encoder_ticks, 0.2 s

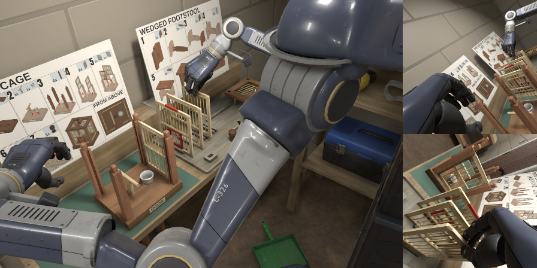R joints 48 33 -51 90 57 -75 -79, 541 -185 203, 43 -5 -90, 18 98 3, 1, tips 15 38 124, 25 53 126, 7 54 125, -10 40 62, -19 36 57. L joints 67 57 -53 58 114 -90 -82, 518 355 308, 25 -51 -82, -36 73 -57, 34, tips 15 -22 124, 21 -71 126, 4 -71 126, -13 -72 122, -28 -74 109. Torso joints 755. Base. Camera -2 604 751, 44 -66 -61, -85 -52 -5
2599,2422,1464,3070,2695,1191,1151,1,15,38,124,25,53,126,7,54,125,-10,40,62,-19,36,57,2812,2691,1448,2705,3344,1020,1112,34,15,-22,124,21,-71,126,4,-71,126,-13,-72,122,-28,-74,109,755,0,0,2048

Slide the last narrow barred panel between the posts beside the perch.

2579,2479,1491,3106,2717,1138,1217,0,17,59,116,22,43,121,6,46,121,-10,40,61,-19,37,57,2812,2691,1448,2704,3344,1020,1111,35,15,-22,124,21,-71,126,4,-72,126,-13,-72,122,-28,-74,109,755,0,0,2048
